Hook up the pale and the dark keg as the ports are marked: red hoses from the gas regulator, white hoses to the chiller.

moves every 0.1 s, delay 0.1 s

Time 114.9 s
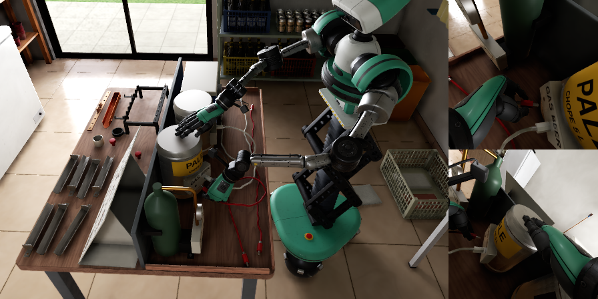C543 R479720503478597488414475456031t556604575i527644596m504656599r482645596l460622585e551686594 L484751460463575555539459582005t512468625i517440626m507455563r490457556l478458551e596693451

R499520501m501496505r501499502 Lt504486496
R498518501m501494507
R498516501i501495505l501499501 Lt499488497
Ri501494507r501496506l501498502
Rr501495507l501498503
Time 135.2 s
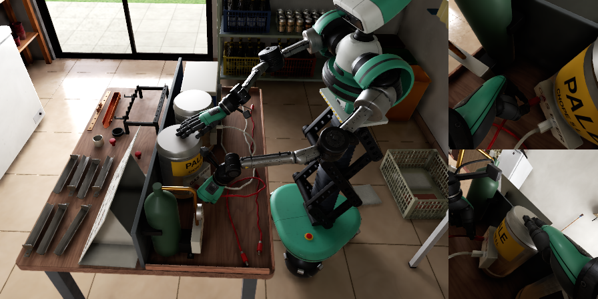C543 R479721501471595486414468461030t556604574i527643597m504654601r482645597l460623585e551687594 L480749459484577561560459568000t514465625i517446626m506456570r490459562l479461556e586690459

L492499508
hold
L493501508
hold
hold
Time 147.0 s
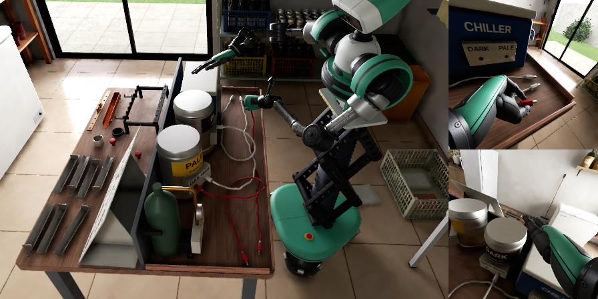C543 R493700573486590458402481492029t556604574i527643597m504653602r482644598l460623585e570687663 L536762617514571569598500481004t515466623i516440624m507455563r490458556l478458551e590721502

R498504499505493503500 L498472492501493499500t503477491i504522491
R496505499507490504500 L497462489502490498500t503478492i504521491
R496508499508487505500 L497453484503487497500t503479493i504521492e504502492
R495508498509485506500 L497449480503484496500t502480493i503520492e503501493
R495509498510484507500 L498450477503482496500e503502496
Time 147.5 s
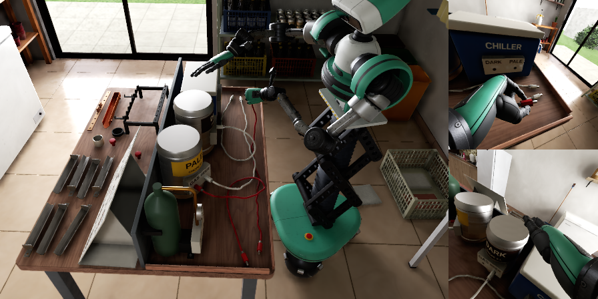C543 R491703573487593465406477476029t556604574i527643597m504653602r482644598l460623585e569686663 L535746612505569572600497495004t515466624i517440625m507455563r490457556l478458551e592721499

R495509498510484507500 L499456475503481496500i503519492e504503499
R495509499510485507500 L499463474503480496500t503481493e505504500
R495508498510485507500 L500468473503480496500e505503502
R494509497509486506500 L501475473503480496500e505504503
R492511495507489505500 L501481473504481496500
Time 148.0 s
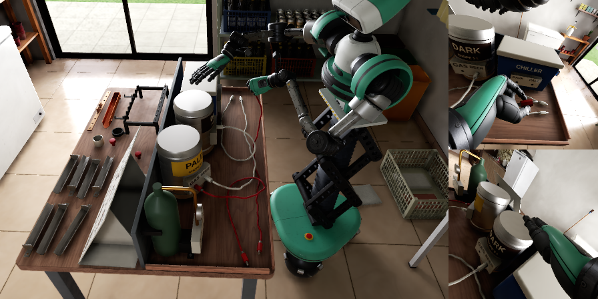C543 R488708573484596479420475446029t556604574i527643597m504653602r482644598l460623585e567686661 L533724599485565574595490529004t515467624i517440625m507455563r490457556l478458551e594723497

R492515493504493503500 L499488473504481496500i502518493
R492518492 L496495473503480496500
R494521494 L494503474503480496500
R496521497 L492510475503481495500e507505502
R498519498 L490515476503481495500e507504501
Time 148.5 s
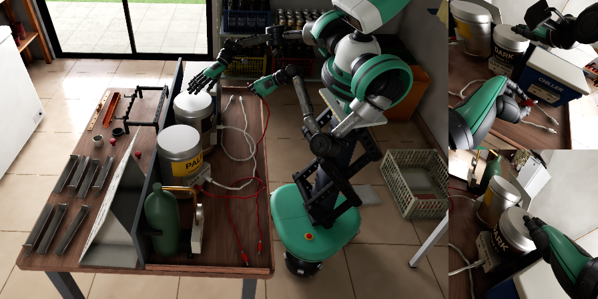C543 R484716570483597483428476435029t556604574i527643597m504653602r482644598l460623585e564688657 L531719585464563569579481559004t515467624i516440625m507455563r490457556l478458551e598726499

R499518499 L488519476503480496500e508505503
R500519500 L487521477503480496500e509505504
R500520500m500497504 L486522476503481496500e508505505
R500518500i500499502m500496505r500497503 L485521476503481496500e506504506
Ri500496505 L485522476504480496500e505504507
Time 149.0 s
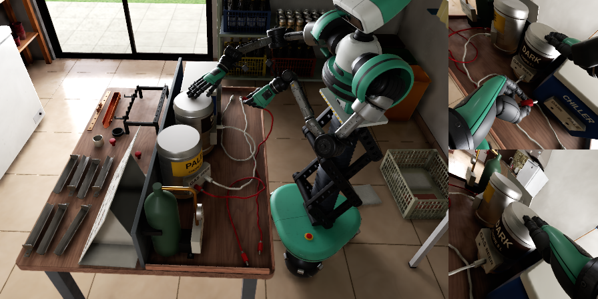C543 R484722569478596481429471436033t556604574i527646593m504658596r482648593l460623585e566691657 L525728572446562557552472580004t516467624i516440625m507455563r490457556l478458551e602728500

Ri500495507m501495507 L485521476504480496500
Ri500496506m501492510 L485521475503481495500
Ri500495506m501493508 L485521476503481495500
Ri501495507m501490512r500495506 L485521476503481496500
Ri501494507m501491511r500495507 L485521476503481496500e495497506
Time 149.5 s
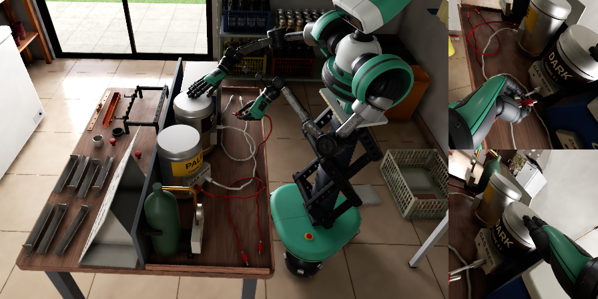C543 R484723569477595480430469436034t556604574i527647592m504658596r482649592l460624584e567692658 L517739559434564539519464591004t516467624i516440625m507455563r490457556l478458551e605730504

Ri501493508m501491510r500494508l501499502 L485521477503481496500e487493500
Rm501490512r500493508 L485519479503483496500e484491496
Ri500492509m501489512r500492510 L487517481503485496500e485492496
Ri500491510r500491510l501497503 L487511487502490497500e486492497
Rm501488513r500490511l500499501 L487505493e488492499
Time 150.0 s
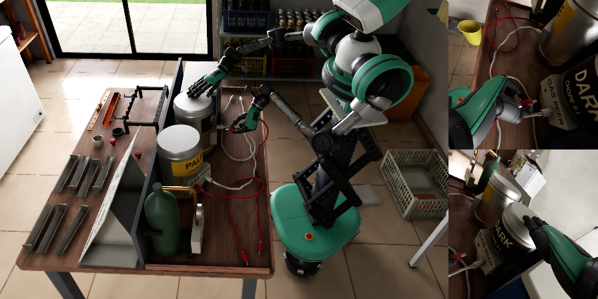C543 R483722569476595479430469436032t556604574i527646594m504657598r482647594l460623586e567692658 L510750547429567520487459590004t517467624i516440625m507455563r490457556l478458551e599727505

Ri500491510m501488513r500492508l501497503 L489502498500499499500e492494500
Rm501488513r500492508l500500499 L493501499500499500500
Ri500491509m501487513r500491509l500500499
Rm501487513l500501498
Rl500501499
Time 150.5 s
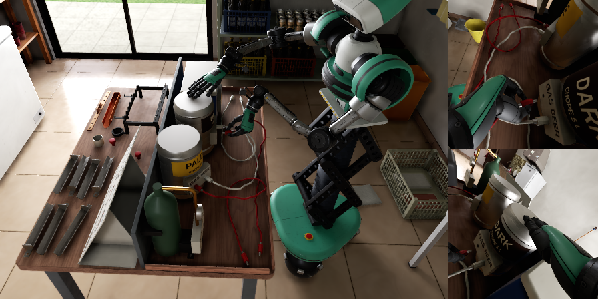C543 R483722569476595479430468436031t556604574i527644596m504655600r482646596l460621587e567692658 L506751545428568517482459589004t517467624i516440625m507455563r490457556l478458551e596724505

Rm501487513l500501499
Rm501486513
Rm501486514r501491509
L498501500
hold
L498501500
Rr501492509
Rm502485514
hold
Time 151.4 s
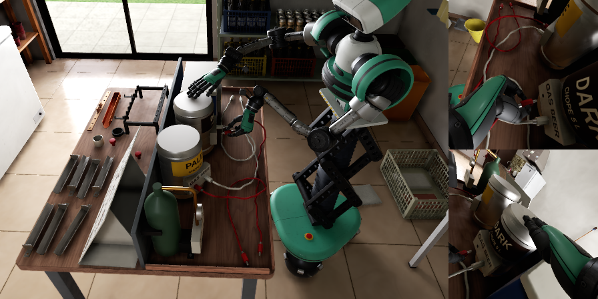C543 R483722569476595479430468436030t556604574i527643597m504654601r482645598l460622585e567692658 L506751545428568517482459589004t517467624i516440625m507455563r490457556l478458551e596724505

Rr501493508 L498501499500501500500
L498501497500503501500
Rr501492508 L497502495500506502500
Rm501485514 L497503493500507502500t500481493
L497503492500508503500
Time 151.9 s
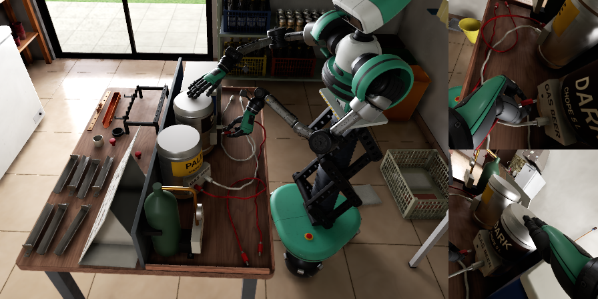C543 R483721569476595479430468436029t556604574i527643597m504654601r482645598l460622585e567692658 L506751544428566521488458590004t517467624i516440625m507455563r490457556l478458551e596725503

Rr501493507 L497503492500509503500
Ri501493508r501493506 L497503493500508503500
L498502495500506502500
Rm501484515 L498502497499504501500
Ri500494507r501492507 L498501498499502501500
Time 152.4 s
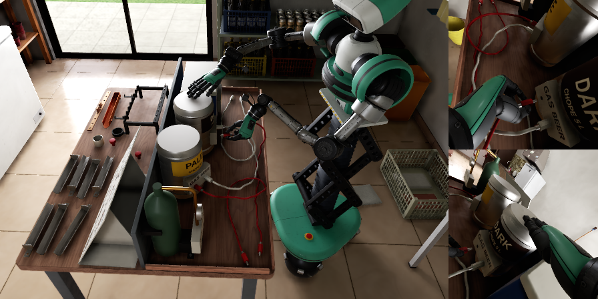C543 R483721569476595479430468436030t556604574i527643597m504654601r482644597l460622585e567692658 L505752541428563530501458591004t516467624i516440625m507455563r490457556l478458551e600726495

Rr501491508 L498501499
hold
Rr501492508
Ri500493507m502484515
Ri501494506
Rr501492508 L497501499
Ri501494505r501492509 L493500498
